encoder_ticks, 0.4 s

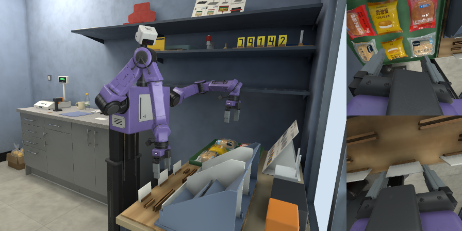R joints 146 -13 21 136 -34 -6 51, 331 -126 908, 7 1 -100, 18 -98 0, 89. L joints 157 74 31 109 -37 -113 53, 441 400 1112, -1 0 -100, -17 -99 0, 94. Torso joints 812. Base. Camera 964 -866 1359, -61 78 -17, 78 62 3
3706,1903,2292,3590,1659,1977,2634,89,3834,2893,2396,3283,1629,766,2653,94,812,0,0,2048

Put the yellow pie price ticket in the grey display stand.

3757,2075,2269,3582,1639,1807,2621,80,3830,2888,2397,3281,1630,770,2651,94,811,0,0,2048
